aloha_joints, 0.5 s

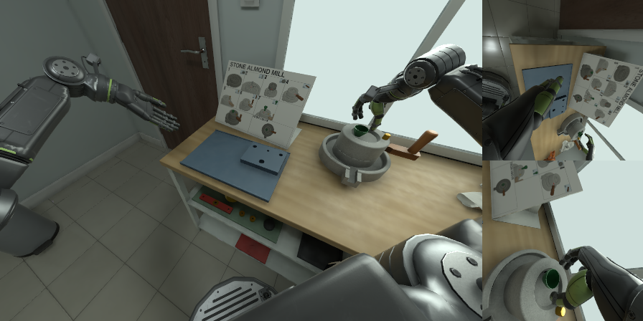R joints 89 96 -68 101 70 -79 10, 392 -597 181, -7 -28 -96, 98 -22 -1, 56, tips 15 12 124, 24 84 125, 6 82 125, -10 41 66, -22 40 58. L joints 88 21 -63 54 117 -74 109, 621 -9 262, -9 -100 4, -26 6 96, 30, tips 56 -104 75, 27 -144 97, 4 -154 102, -18 -145 97, -40 -124 85. Torso joints 254. Base. Camera 98 -32 475, 66 -25 -71, -36 -93 0
[1.530, 0.360, -1.095, 0.939, 2.044, -1.290, 1.895, 0.31, 0.056, -0.104, 0.075, 0.027, -0.144, 0.097, 0.004, -0.154, 0.102, -0.018, -0.145, 0.097, -0.040, -0.124, 0.085, 1.551, 1.674, -1.182, 1.754, 1.214, -1.381, 0.178, 0.58, 0.015, 0.012, 0.124, 0.024, 0.084, 0.125, 0.006, 0.082, 0.125, -0.010, 0.041, 0.066, -0.022, 0.040, 0.058, 0.254, 0.000, 0.000, 0.000]

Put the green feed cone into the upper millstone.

[1.530, 0.360, -1.095, 0.938, 2.044, -1.290, 1.895, 0.31, 0.056, -0.104, 0.074, 0.026, -0.143, 0.097, 0.004, -0.154, 0.102, -0.018, -0.145, 0.097, -0.040, -0.124, 0.084, 1.619, 1.703, -1.048, 1.772, 1.265, -1.564, 0.103, 0.58, 0.015, 0.012, 0.124, 0.024, 0.082, 0.125, 0.006, 0.082, 0.125, -0.010, 0.040, 0.066, -0.021, 0.039, 0.059, 0.254, 0.000, 0.000, 0.000]
